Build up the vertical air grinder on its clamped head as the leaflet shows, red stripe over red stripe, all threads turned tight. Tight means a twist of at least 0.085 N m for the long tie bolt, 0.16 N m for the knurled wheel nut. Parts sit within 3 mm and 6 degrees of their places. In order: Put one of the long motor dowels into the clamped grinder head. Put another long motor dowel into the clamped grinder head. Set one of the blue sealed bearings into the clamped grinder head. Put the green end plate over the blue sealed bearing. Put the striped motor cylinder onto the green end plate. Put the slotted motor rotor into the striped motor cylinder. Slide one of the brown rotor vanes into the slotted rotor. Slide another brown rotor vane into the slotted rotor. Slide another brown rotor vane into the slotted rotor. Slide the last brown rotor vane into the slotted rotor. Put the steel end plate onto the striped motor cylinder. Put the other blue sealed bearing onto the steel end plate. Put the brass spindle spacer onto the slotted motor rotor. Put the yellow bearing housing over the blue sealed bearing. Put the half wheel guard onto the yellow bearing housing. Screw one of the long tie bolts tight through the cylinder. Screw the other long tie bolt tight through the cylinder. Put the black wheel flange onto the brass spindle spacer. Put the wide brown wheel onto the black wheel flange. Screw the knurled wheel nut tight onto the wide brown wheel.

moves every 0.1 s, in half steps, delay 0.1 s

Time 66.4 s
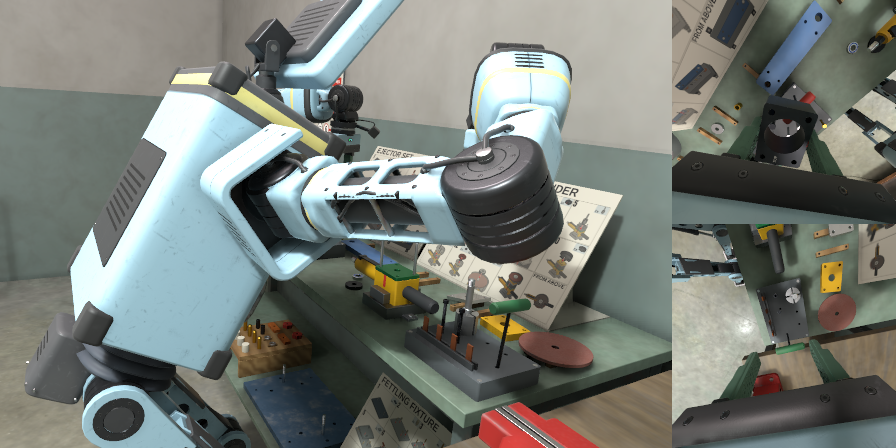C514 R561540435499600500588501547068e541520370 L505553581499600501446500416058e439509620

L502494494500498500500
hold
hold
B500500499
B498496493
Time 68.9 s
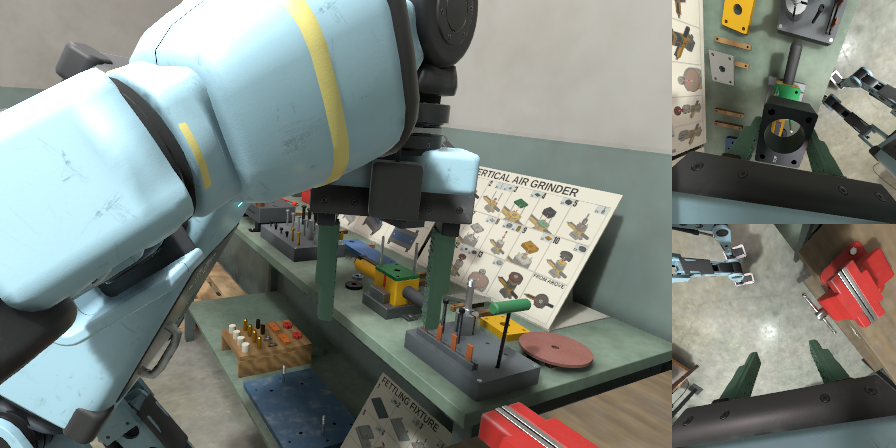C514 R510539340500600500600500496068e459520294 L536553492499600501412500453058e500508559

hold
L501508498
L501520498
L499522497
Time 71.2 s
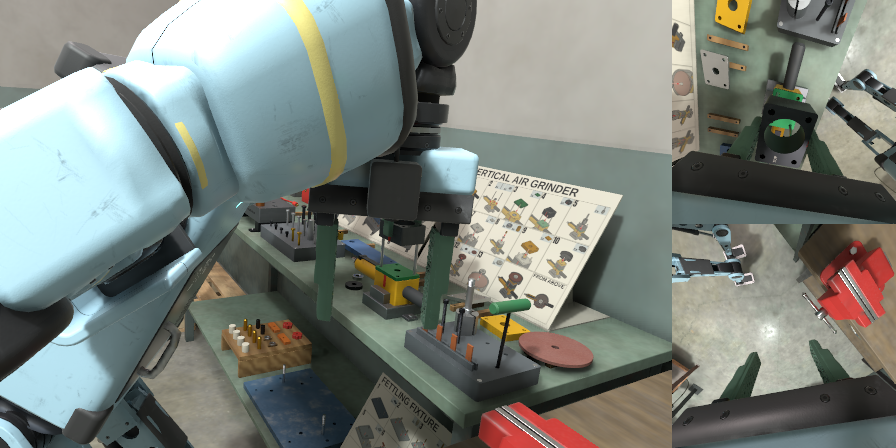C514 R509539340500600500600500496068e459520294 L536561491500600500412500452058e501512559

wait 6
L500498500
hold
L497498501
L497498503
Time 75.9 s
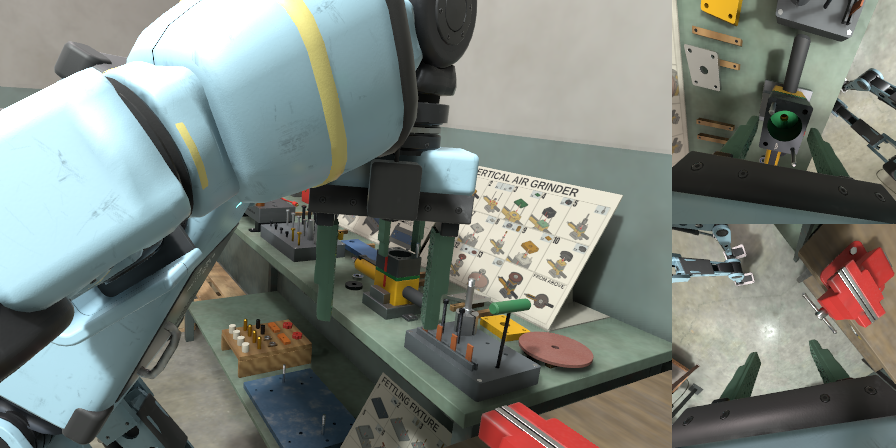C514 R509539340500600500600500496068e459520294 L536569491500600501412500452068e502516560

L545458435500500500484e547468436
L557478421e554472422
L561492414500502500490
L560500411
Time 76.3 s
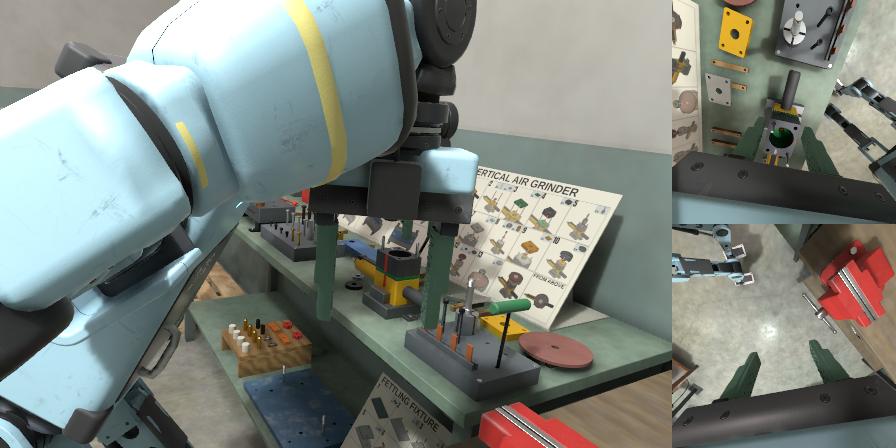C514 R509539340500600500600500496068e459520294 L545559479500600501412500452051e510509547

L559502413498500499492
L557504419
L550508429
L535516451
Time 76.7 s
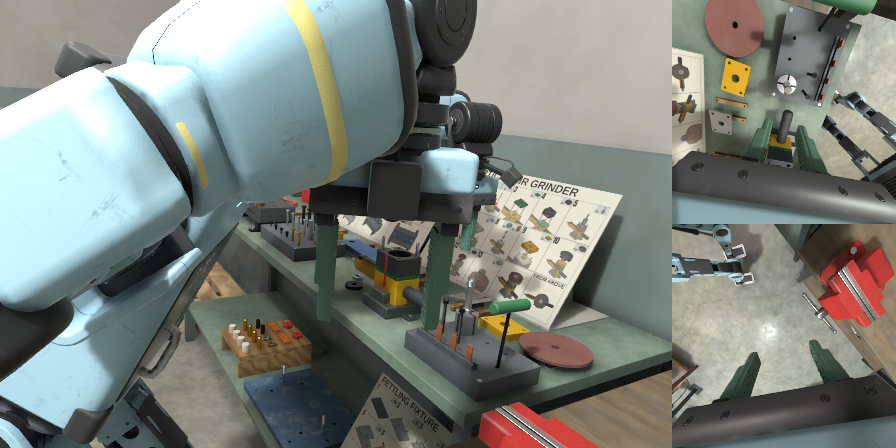C514 R509539340500600500600500496068e459520294 L558559460499600500412499453033e521509528

L520524475
L507518492
hold
hold
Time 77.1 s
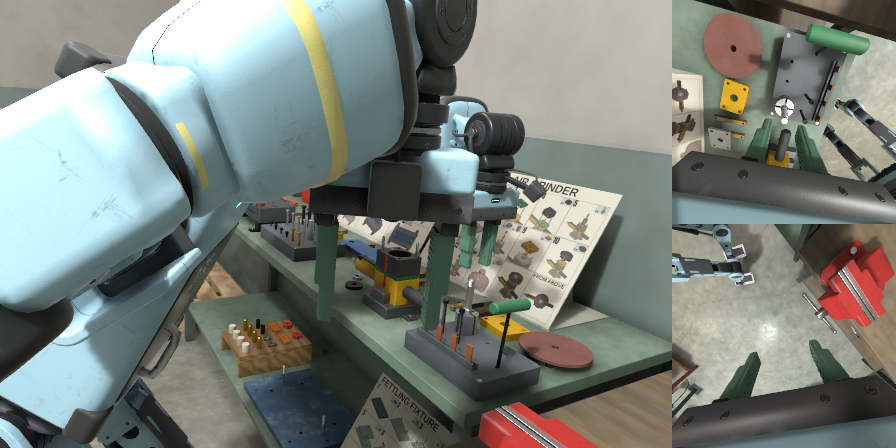C514 R509539340500600500600500496068e459520294 L563563453499600500412500453033e524511520

hold
L500520500
L498540499500502500500
L498546499e503516503
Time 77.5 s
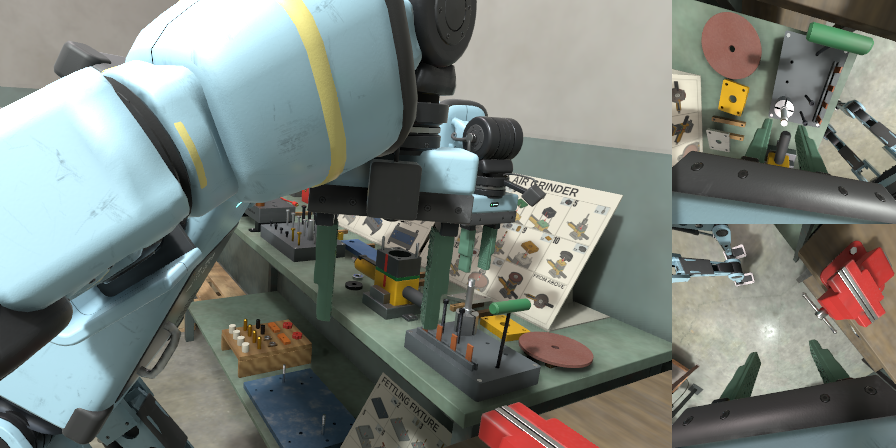C514 R509539340500600501600500496068e459520294 L562566453500600500412500453033e524512520

L501540498e501510503
L500536500
L500532500
L500518500
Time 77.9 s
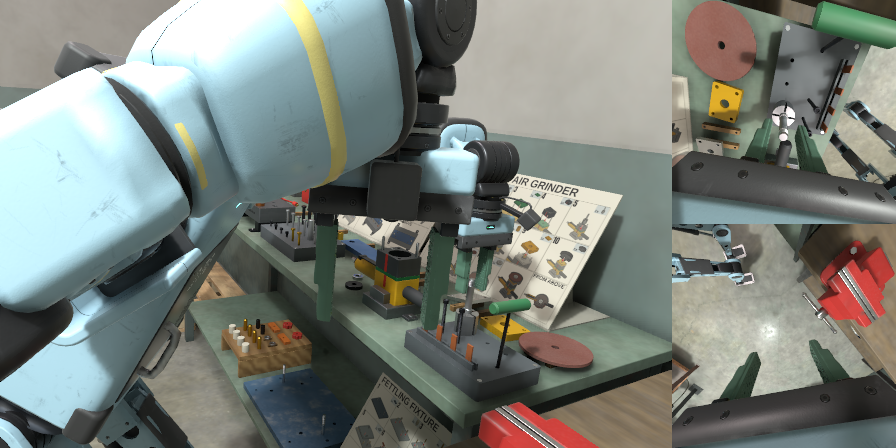C514 R509539340500600501600500496068e459520294 L562575453500600500411500454033e525515520

L500506500
hold
hold
L500500500500500500467
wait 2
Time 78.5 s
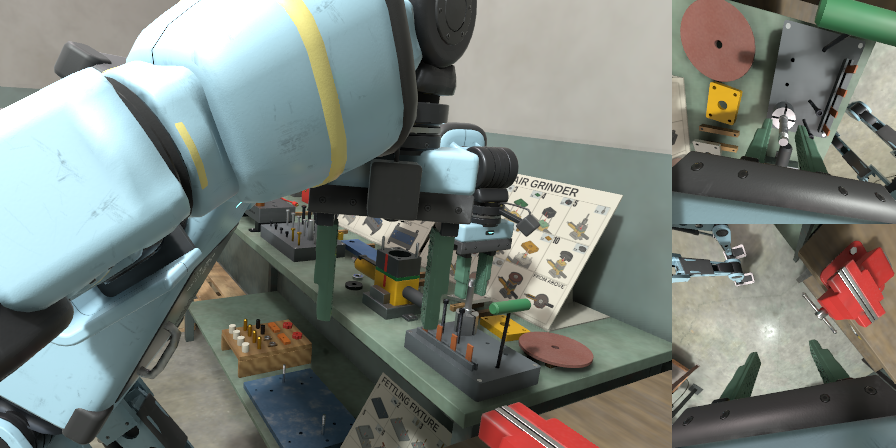C514 R509539340500600500600500496068e459520294 L562576453500600500411500454032e525516520

hold
hold
hold
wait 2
L500478500
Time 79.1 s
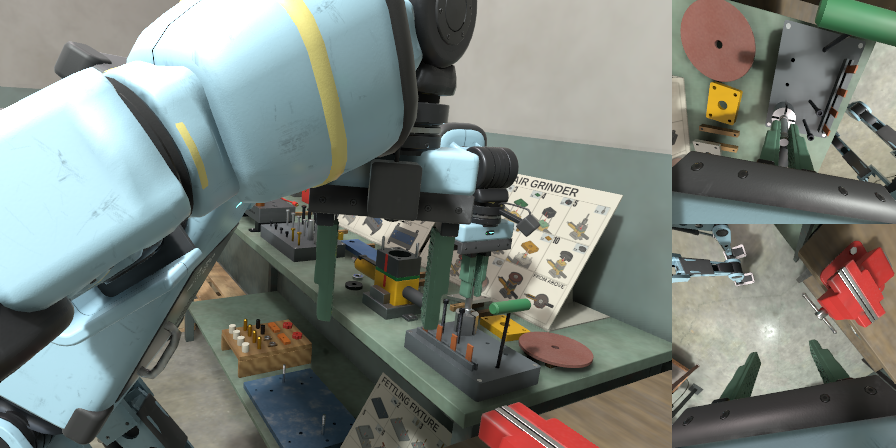C514 R509539340500600500600500496068e459520294 L562576453500600500411500454012e525516520

L499454502
L499434504
L492424510
L487410517
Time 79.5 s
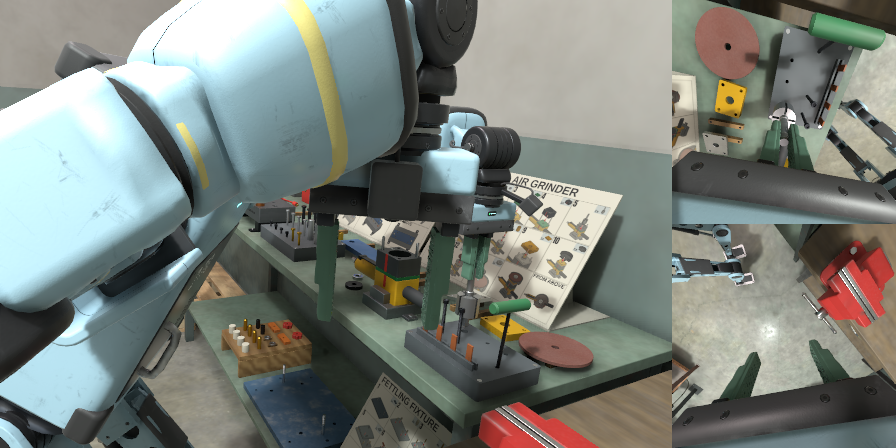C514 R509539340500600501600500496068e459520294 L562566453500600500411500454012e524513521

L485398524
L476398536
L468406548e465454543
L456426563
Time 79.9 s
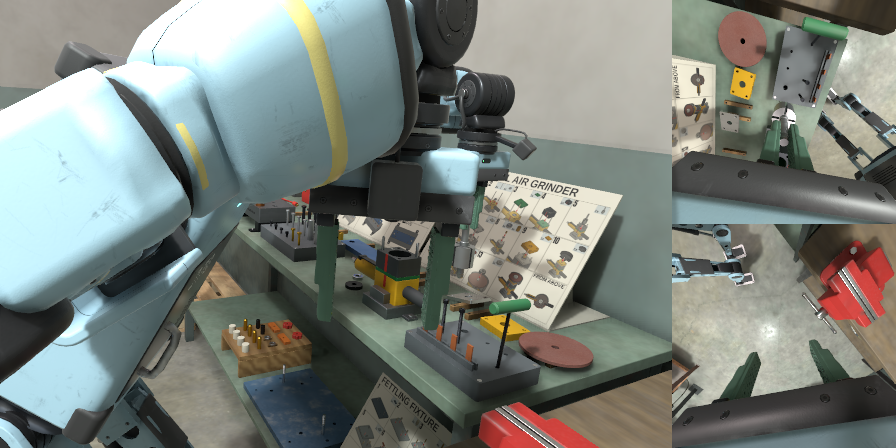C514 R509539340500600501600500496068e459520294 L558546460500600500411500454012e520504525

L446450578500498500500
L441474587
L439492591
L441510587
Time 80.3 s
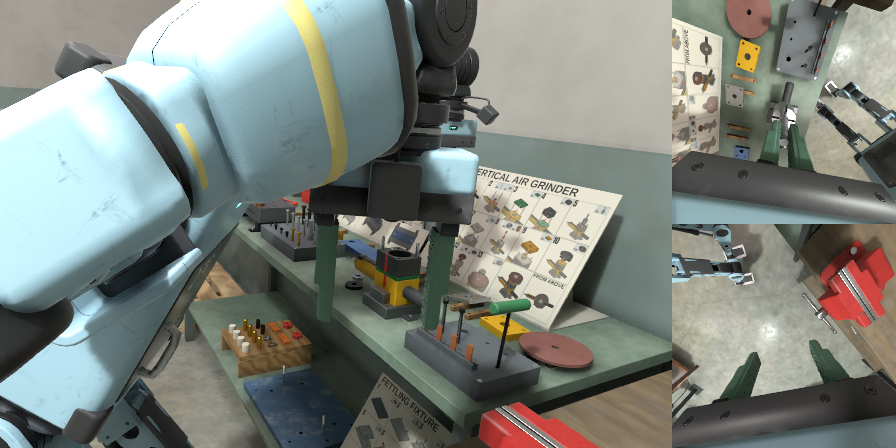C514 R509539340500600501600500496068e459520294 L546536477500600500412500453012e511500540

L446526578
L464548551e462528556
L484562522e482526532
L494558504e497522514
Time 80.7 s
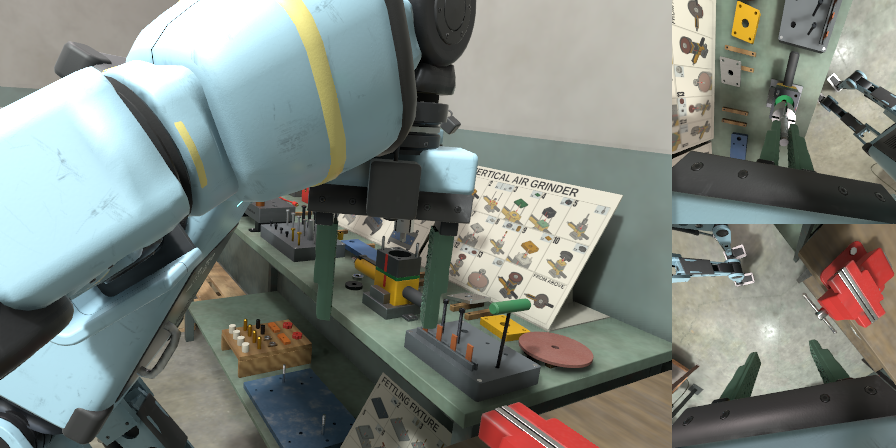C514 R509539340500600501600500496068e459520294 L536544491500600500412500453012e500505557

L498542499
L500522500
hold
hold
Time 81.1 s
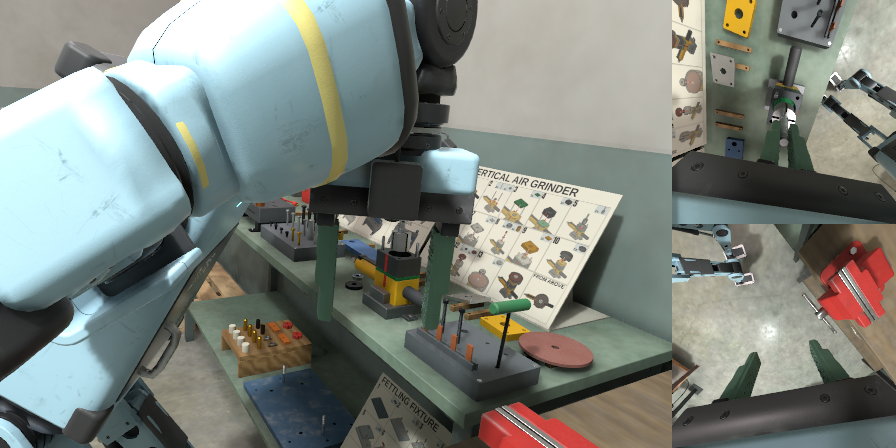C514 R509539340500600500600500496068e459520294 L536552491500600500412500453012e500509559

hold
L500508500500502500500
L500518500
L500522500
L497518501
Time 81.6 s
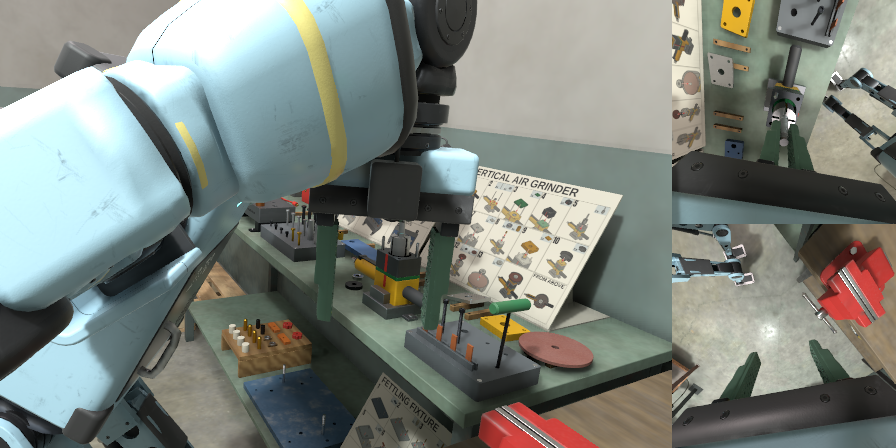C514 R509539340500600500600500496068e459520294 L536555491500600500411500454012e500510559

L497510501
hold
L500498500
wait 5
L500500500
L499504502
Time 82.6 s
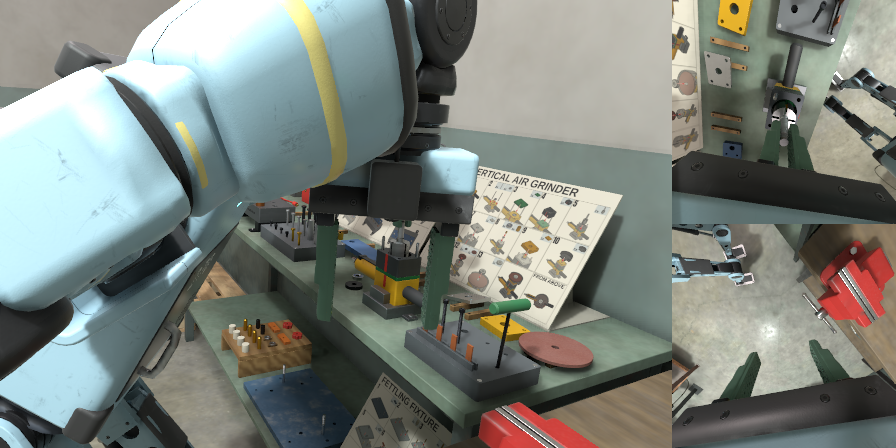C514 R509539340500600500600500496068e459520294 L536557491500600500411500454012e500512560

L499508502
L500510500
L498510499
L498510499
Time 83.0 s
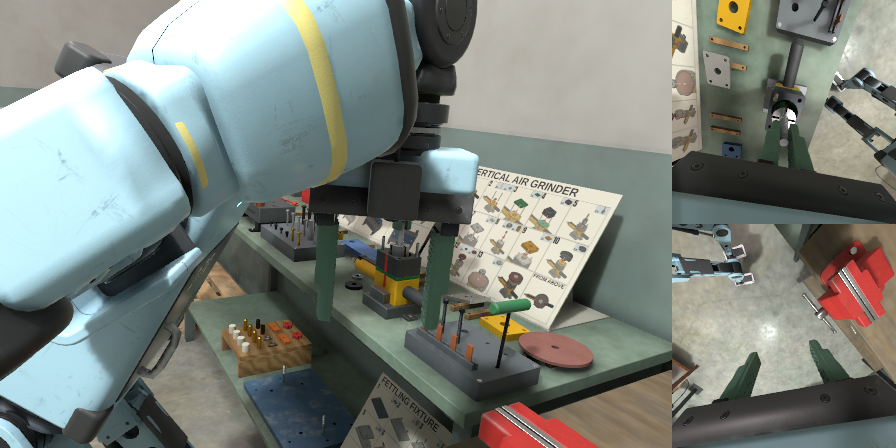C514 R509539340500600500600500496068e459520294 L536559492500600500411500454012e500512560

L500510500
L500498500
hold
hold
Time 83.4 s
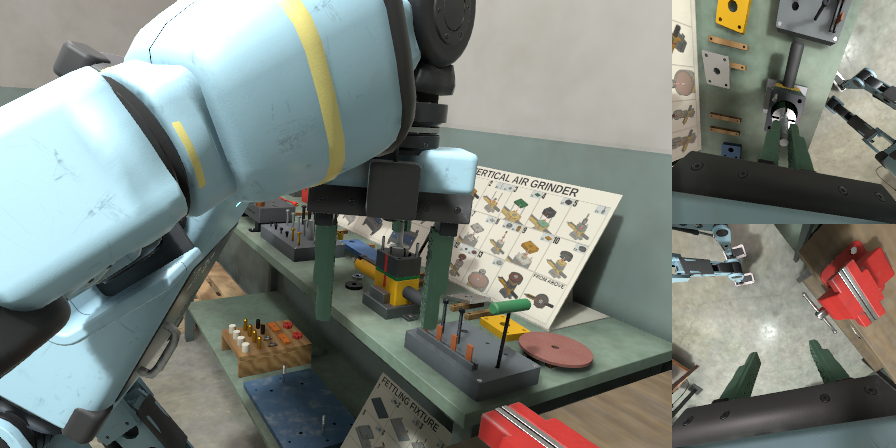C514 R509539340500600501600500496068e459520294 L536559491500600500411500454012e500513560

hold
hold
hold
hold
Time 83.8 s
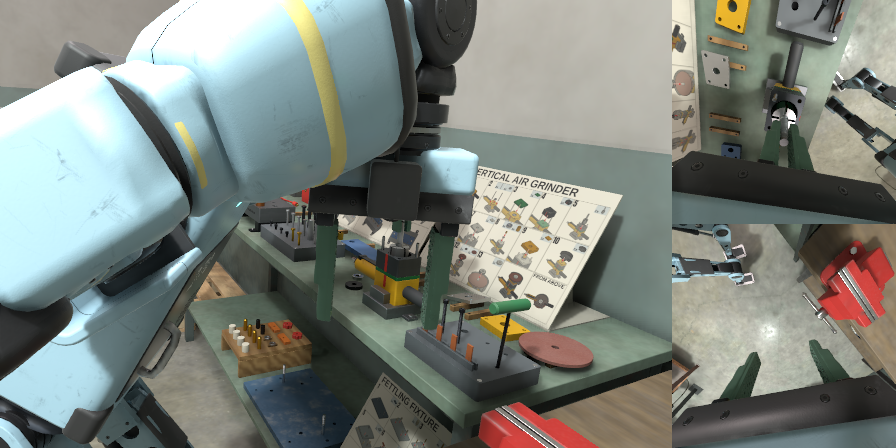C514 R509539340500600500600500496068e459520294 L536559491500600500411500454012e500513560

L501500496
L502500494
L501500498
L499498502
L498498506
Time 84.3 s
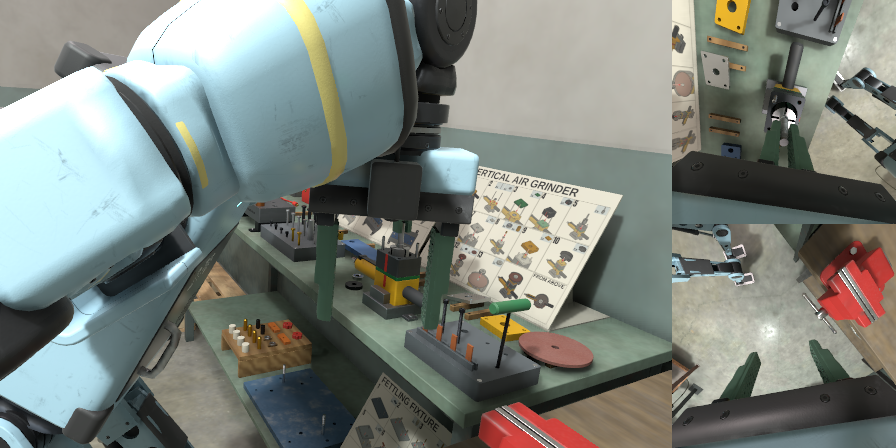C514 R509539340500600500600500496068e459520294 L536560491500600500411500454012e501513559

L498498506
L501498503
L504498499
L503498499
